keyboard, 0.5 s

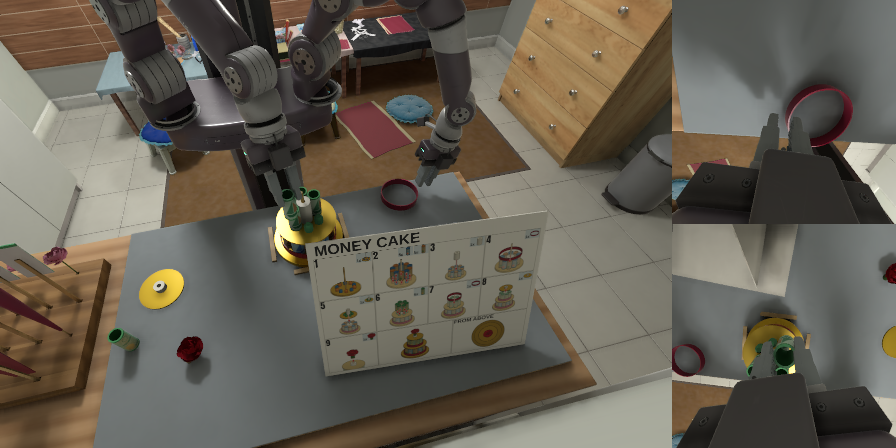R -107 469 416, 14 95 -26, -87 -1 -50, 26. L 225 660 632, -19 98 -6, -94 -20 -26, 16. Base. Camera 725, -2 81 59, 100 3 0

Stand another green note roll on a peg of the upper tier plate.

R> d20 f17 w24 q5 x2 L> d5 f6 w4 x3
